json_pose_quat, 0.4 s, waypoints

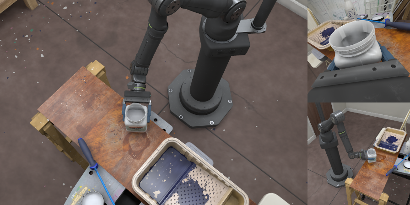R 455 422 72, 13 96 -26, 99 -13 0, 94. Camera 433 886 1350, -4 -39 -92, -100 9 1
{"arm": {"position": [0.455, 0.422, 0.072], "rotation": [0.401, -0.597, -0.522, -0.459], "gripper": 0.094}}

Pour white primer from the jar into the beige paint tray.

{"arm": {"position": [0.444, 0.434, 0.099], "gripper": 0.083}}
